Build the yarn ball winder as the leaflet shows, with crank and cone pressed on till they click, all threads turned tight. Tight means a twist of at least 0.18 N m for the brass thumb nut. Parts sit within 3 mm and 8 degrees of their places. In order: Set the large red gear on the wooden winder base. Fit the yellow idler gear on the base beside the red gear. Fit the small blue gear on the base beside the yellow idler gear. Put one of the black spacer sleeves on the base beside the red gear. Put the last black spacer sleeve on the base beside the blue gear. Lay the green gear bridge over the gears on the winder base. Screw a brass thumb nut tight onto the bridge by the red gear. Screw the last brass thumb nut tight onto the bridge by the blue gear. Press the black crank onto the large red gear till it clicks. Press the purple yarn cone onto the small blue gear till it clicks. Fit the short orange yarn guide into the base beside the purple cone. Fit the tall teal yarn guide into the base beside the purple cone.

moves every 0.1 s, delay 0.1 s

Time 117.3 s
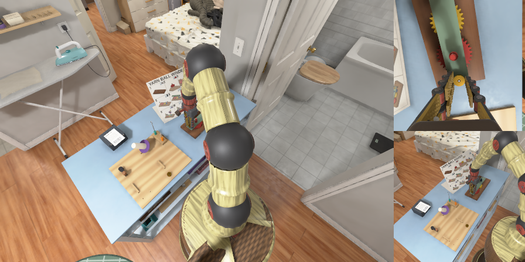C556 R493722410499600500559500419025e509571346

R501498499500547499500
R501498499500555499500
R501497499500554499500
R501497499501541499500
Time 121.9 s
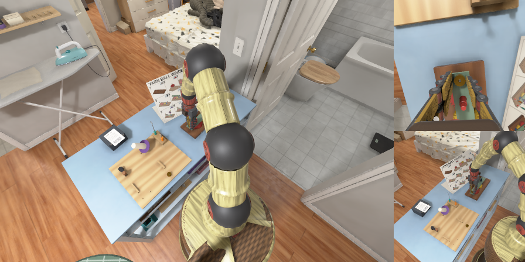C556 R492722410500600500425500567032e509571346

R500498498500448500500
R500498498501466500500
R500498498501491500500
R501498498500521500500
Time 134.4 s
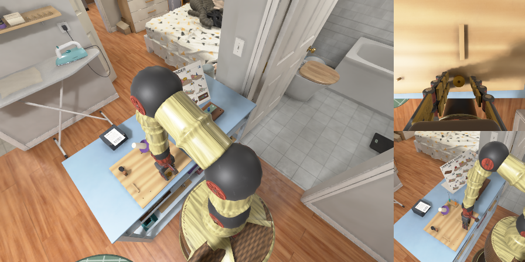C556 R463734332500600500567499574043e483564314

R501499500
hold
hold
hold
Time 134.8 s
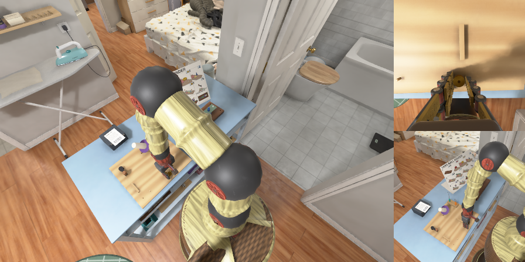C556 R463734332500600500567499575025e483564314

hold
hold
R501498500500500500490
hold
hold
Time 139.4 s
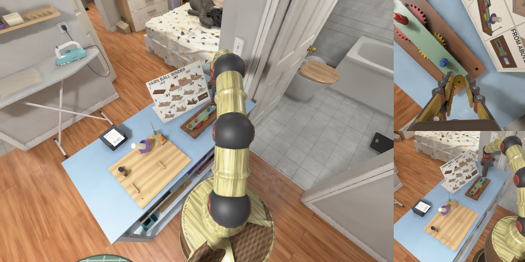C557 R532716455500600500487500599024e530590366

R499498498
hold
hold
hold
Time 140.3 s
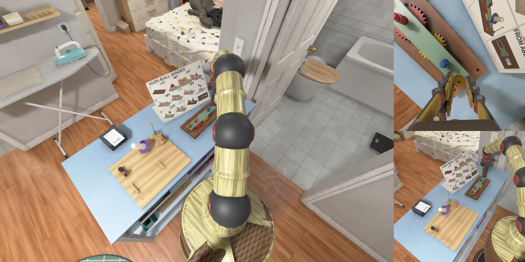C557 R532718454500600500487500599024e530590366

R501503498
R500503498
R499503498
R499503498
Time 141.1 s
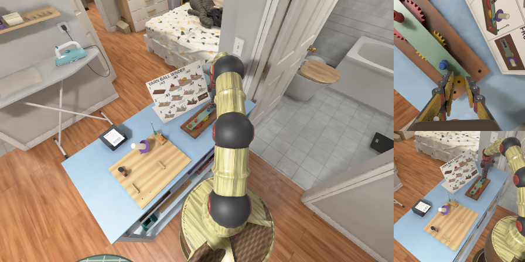C557 R532722454500600500487500599024e530592367

R500498498
hold
hold
hold
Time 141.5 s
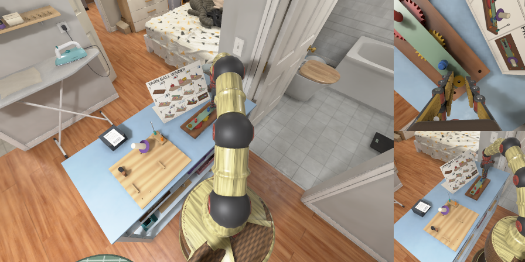C557 R532722454500600500487500599024e530592367

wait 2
R500498498500522500507
R500498498500543500500
R500498498500552500500
R500498498500552500500
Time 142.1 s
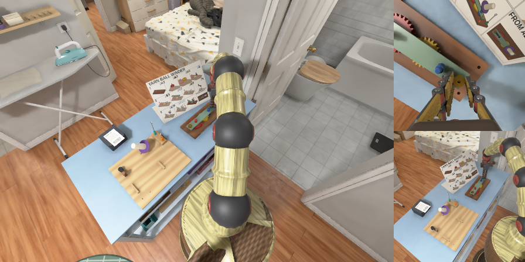C557 R532722454500600500517500599024e530592367

R499498498500552500500
R499498498500553500500
R499498498500553500500
R499497498500553500500
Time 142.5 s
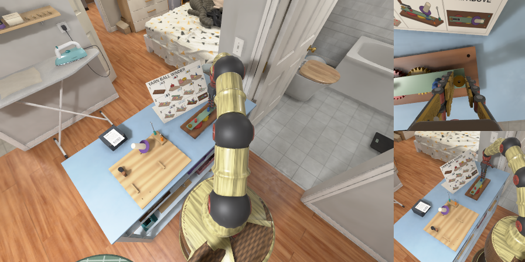C557 R532722454500600500586500551025e530592367

R499497498500553500500
R499497499500552500500
R499497499500552500500
R499497499501553500500
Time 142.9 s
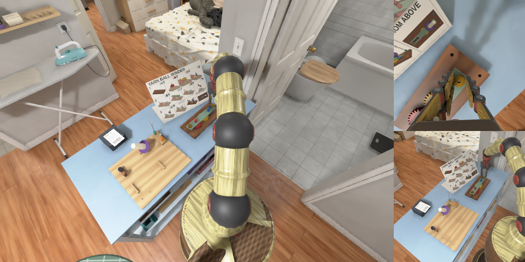C557 R532722453500600500599500486025e530592366

R499497499501553500500
R499497499500553500500
R500497499500552500500
R500497499500552500500
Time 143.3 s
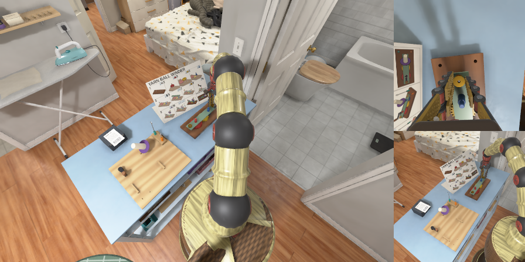C557 R532722453500600500562500421025e530592367

R500497499500553500500
R500497499500553500500
R500497499500553500500
R500497499500553499500
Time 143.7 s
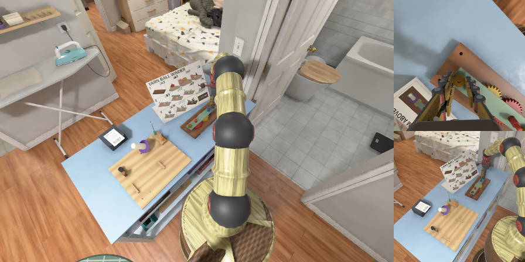C557 R532722453500600500489500401025e530592367

R500497499500552499500
R500497499500552499510
R501497499501553500507
R501497499501549500500
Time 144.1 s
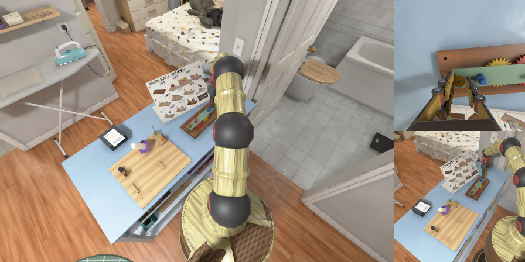C557 R532722453500600500423500436025e530592367

R501497499500531500500
R500497498500512499500
hold
R499499498
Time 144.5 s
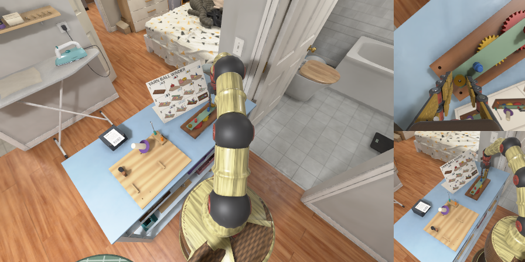C557 R532722454500600500402500478032e530592367

hold
hold
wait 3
R500497497
hold
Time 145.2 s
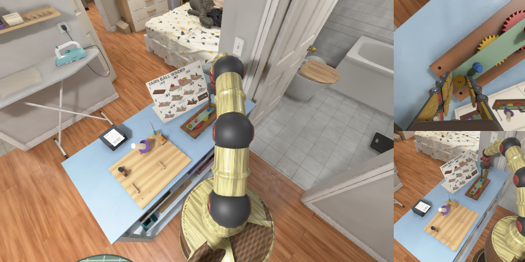C557 R532722454500600500403500478032e530592367

hold
hold
hold
R500498499500497500500
R500498499500478501500
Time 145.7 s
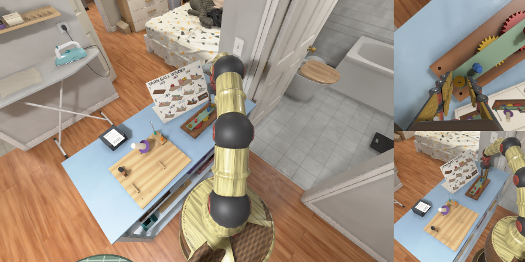C557 R532722453500600500403500478032e530592366

R500498498500456501500
R500498498500445500500
R500498498501444500500
R500498499501444500500
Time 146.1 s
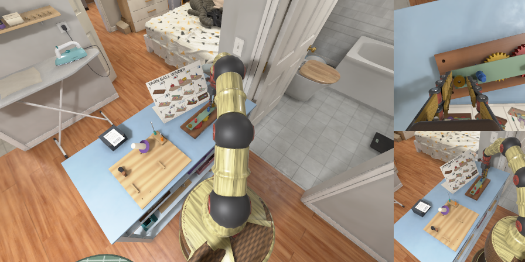C557 R532722453500600500427500432032e530592366

R500498498500443500500
R500497498500443500500
R500498498500444500500
R500498499500444500500
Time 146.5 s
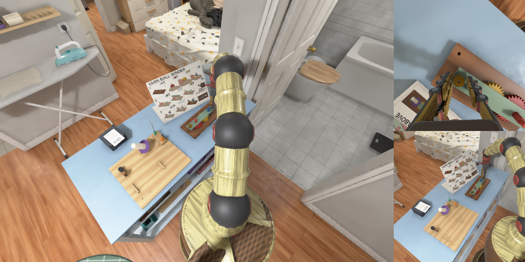C557 R532722453500600500501500400032e530592366

R500498499500443500500
R500497499500443500500
R500498498500444500500
R500498498500444500500
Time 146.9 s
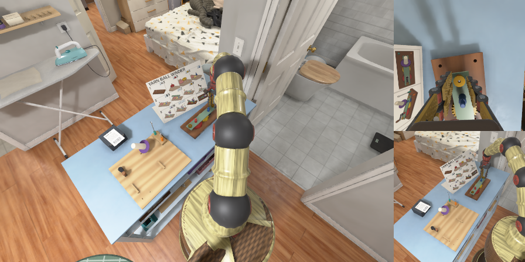C557 R532722453500600500580500441032e530592366

R500498498500444500500
R500498498500444500500
R500498499500443500500
R500498499500443500500
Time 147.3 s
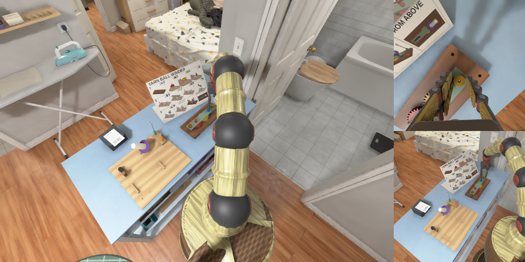C557 R532722453500600500600500508032e530592366

R500498499500444500500
R500498498500444500500
R500498498500443500500
R500498498500443501500
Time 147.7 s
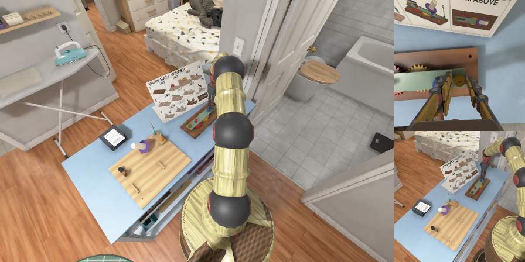C557 R532722453500600500553500585032e530592366

R500498498500444501500
R500498499501444500500
R500498499501444500500
R500497498500443500500
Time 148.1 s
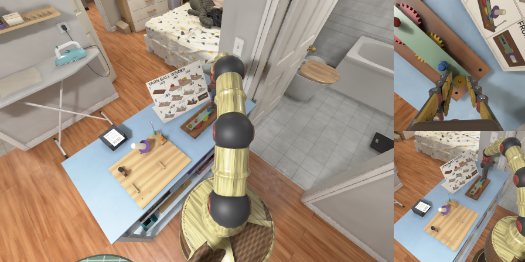C557 R532722453500600500484500599032e530592366

R500497498500443500490
R500498499500444500500
R500498498500448500500
R500498498500466500500
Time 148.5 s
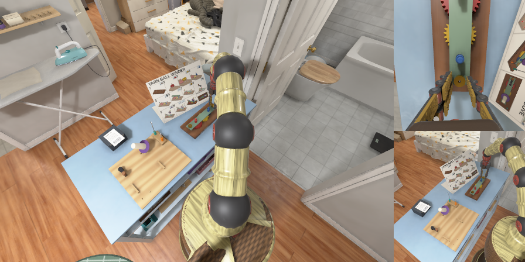C557 R532722453500600500416500555032e530592367

R500498498501491500500
R501498498500521500500
R501498498500544500500
R501498498500555500496
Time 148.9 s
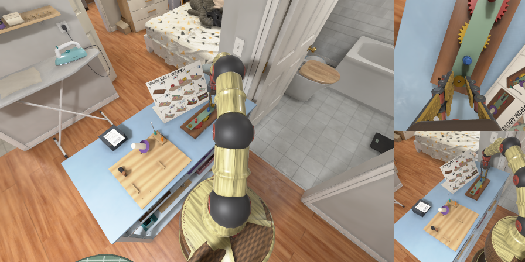C557 R532722453500600500408500539025e530592366

R501498498500558500500
R501498497500558500500
R501498497500557500500
R501498497500557500500
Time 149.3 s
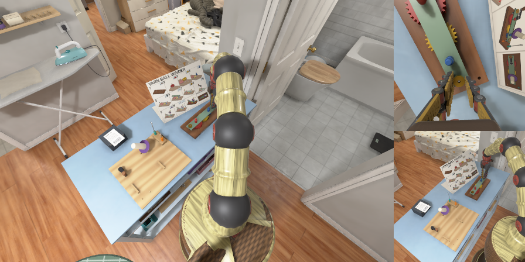C557 R532722453500600501465499594025e530592366

R500498497499558500500
R500498497499558500500
R500498497499555500500
R500498497500542500500
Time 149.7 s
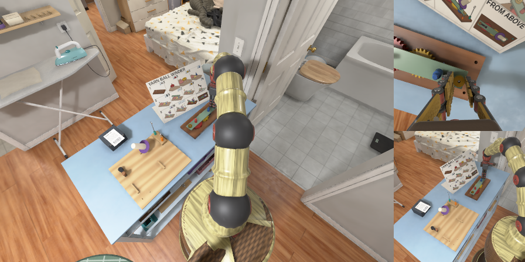C557 R532722453500600501545500589025e530592366

R500498497500528500500
R500498497499521500500
R500498497499520500500
R500498497500520500500
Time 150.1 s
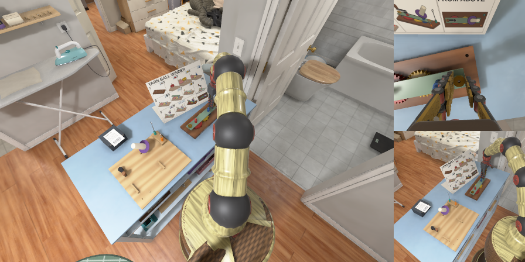C557 R532722453500600501581500559025e530592366

R500498497500522500500
R500498497499535500500
R499498497499549500500
R499498497500556500500
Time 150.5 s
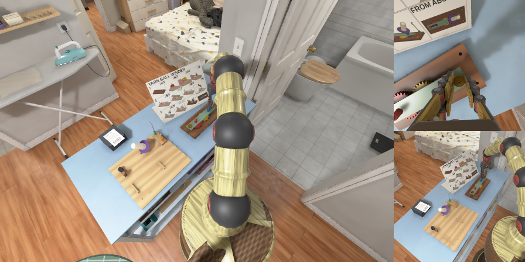C557 R532722453500600501596500526025e530592366

R499498497500557500500
R499498498500557500500
R499498498500557500500
R499498498500558500500
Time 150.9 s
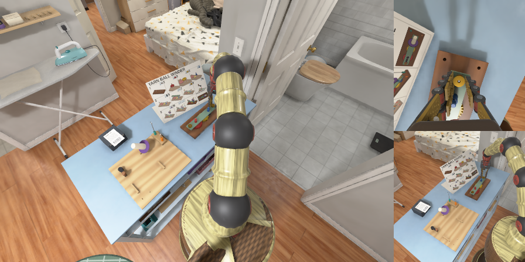C557 R532722453500600500580500440025e530592366

R499498498500557500500
R500498498500557500500
R500498498500557500500
R500497498500557500500
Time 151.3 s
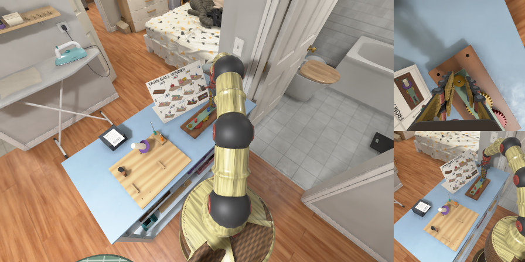C557 R532722453500600500509500400025e530592366

R500497498500554500500
R500497498500541500500
R500497498500527500500
R500497498500520500500
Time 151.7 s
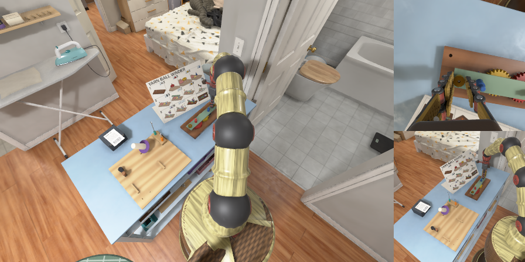C557 R532722453500600500448500415025e530592366

R500497498500519500500
R500497498500519500500
R500497498500521500510
R500497498500533500507
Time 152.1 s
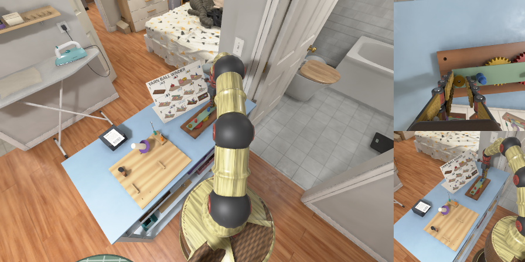C557 R532722453500600500423500436025e530592366

R500497498500544500500
R501497498500532500500
R501497498500513500500
hold
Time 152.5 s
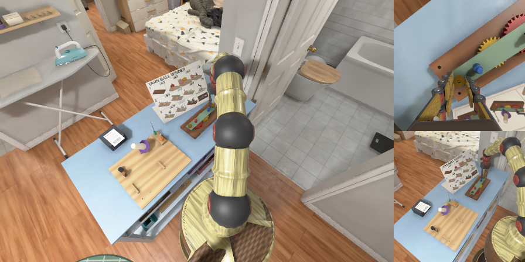C557 R532722453500600500403500477029e530591366

hold
R499499499
hold
hold
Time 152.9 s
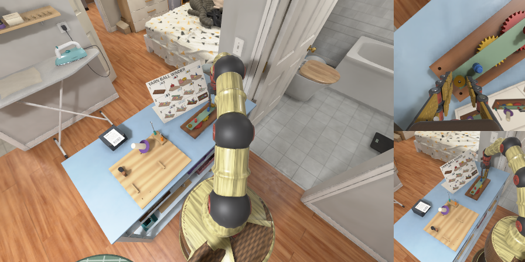C557 R532722453500600500402500478032e530592366

hold
hold
R500498498500496500500
R500498499500477500500
R500498499500457500500
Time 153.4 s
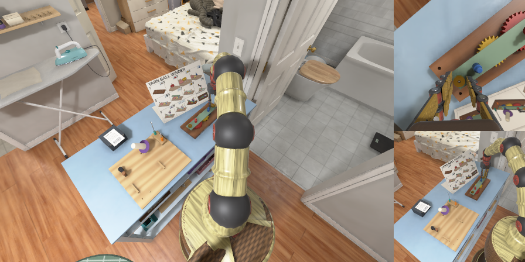C557 R532722453500600500404500472032e530592366

R500498499500446500500
R500498498500444500500
R500498498501443500500
R500498498501443500500
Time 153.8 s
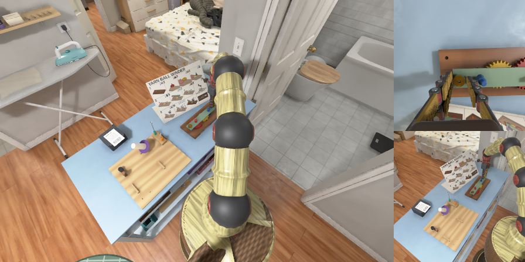C557 R532722453500600500451500413032e530592366

R500497498500444500500
R500497498500444500500
R500498499500444500500
R500499499500443500500
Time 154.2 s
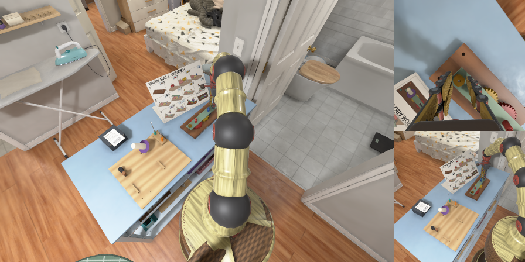C557 R532722453500600501521501402032e530592366

R500498499500443500500
R500498498500444500500
R500497498500444500500
R500498498500444500500
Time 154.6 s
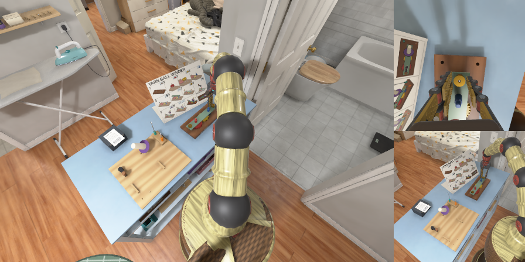C557 R532722453500600501586500449032e530592366

R500498499500443500500
R500498498500443500500
R500498498500444500500
R500498498500444500500
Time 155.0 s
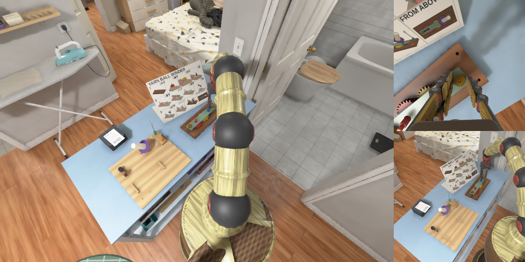C557 R532722453500600500596500529032e530592366

R500498499500444500500
R500498499500443500500
R500498499500443500500
R500498498500444500500
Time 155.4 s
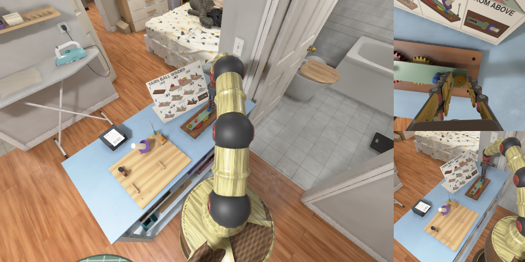C557 R532722453500600500534500594032e530592367

R500498498501444501500
R500498498501444501500
R500497498500444500500
R500497499500443500490
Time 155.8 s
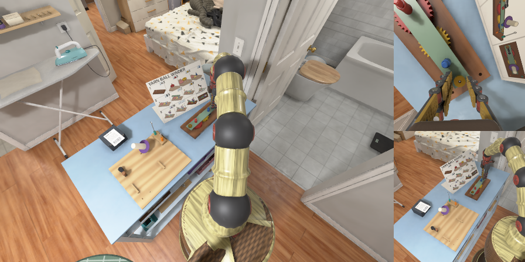C557 R532722453500600500464499593032e530592366

R500498499500443500500
R500499498501447500500
R500498498501467500500
R500497498500491500500
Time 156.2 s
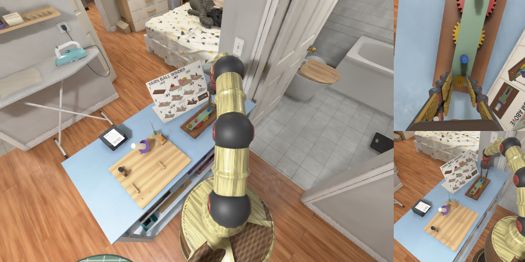C557 R532722453500600500405500532030e530592366

R500497499500521500500
R501497498500544500500
R501497498500555500500
R501497498500557500496
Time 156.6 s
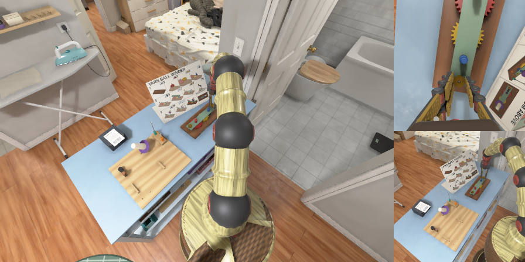C557 R532722453500600500424500565025e530592366

R501497498500557500500
R501497498500557500500
R501497498500557500500
R500497497499557499500
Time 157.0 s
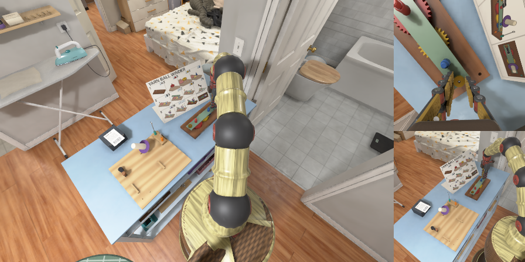C557 R532722453500600501486499599025e530592366

R500497497499556500500
R500497497499556500500
R500497497500557500500
R500497497500557500500
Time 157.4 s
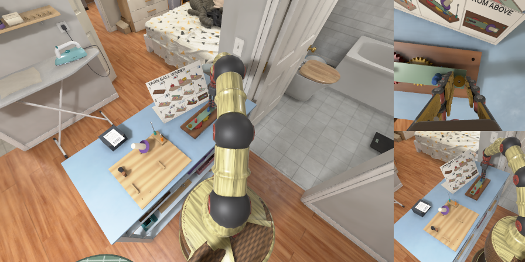C557 R532722453500600501563500578025e530592366

R500497497500557500500
R500497497499557500500
R500497497499557500500
R500497497499557500500
